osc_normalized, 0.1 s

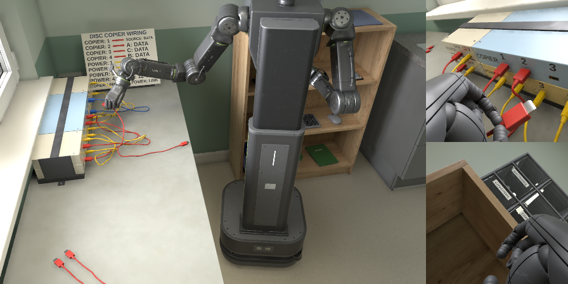R 335 -105 937, 83 27 -49, 37 40 84, 13, tips 14 21 90, 14 57 91, 6 37 62, -9 34 55, -18 32 51. L -71 708 899, 8 31 -95, 97 -24 0, 0, tips 15 -31 91, 16 -43 92, 6 -38 53, -9 -36 46, -18 -36 42. Base. Camera -1401 184 1783, 79 5 -62, 7 -100 1

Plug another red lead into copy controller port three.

[0.000, 0.000, 0.000, 0.000, 0.000, 0.000, 0.67, 0.000, 0.000, 0.000, 0.000, 0.000, 0.000, 0.000, 0.000, 0.000, 0.000, 0.000, 0.000, 0.000, 0.000, 0.000, 0.001, 0.038, -0.016, -0.005, 0.005, 0.115, 1.00, 0.000, 0.000, 0.000, 0.000, 0.000, 0.000, 0.000, 0.000, 0.000, 0.000, 0.000, 0.000, 0.000, 0.000, 0.000, 0.000, 0.000, 0.000]
